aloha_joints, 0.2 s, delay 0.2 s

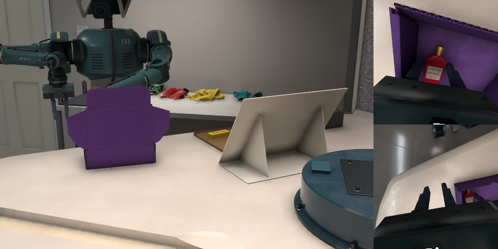R joints 100 61 -101 126 93 -85 66, 360 -224 143, 0 1 -100, 1 100 1, 30. L joints 80 -10 -99 49 87 -78 61, 507 -93 21, 0 0 -100, 0 100 0, 57. Torso joints 431. Base. Camera 2005 -180 542, -93 25 -27, 26 96 -1
[1.397, -0.181, -1.728, 0.859, 1.526, -1.364, 1.057, 0.52, 1.747, 1.059, -1.755, 2.208, 1.625, -1.487, 1.149, 0.27, 0.431, 0.000, 0.000, 0.000]

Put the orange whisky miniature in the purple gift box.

[1.548, -0.113, -1.678, 1.001, 1.613, -1.469, 1.113, 0.52, 1.745, 1.058, -1.756, 2.207, 1.624, -1.485, 1.149, 0.27, 0.432, 0.000, 0.000, 0.000]
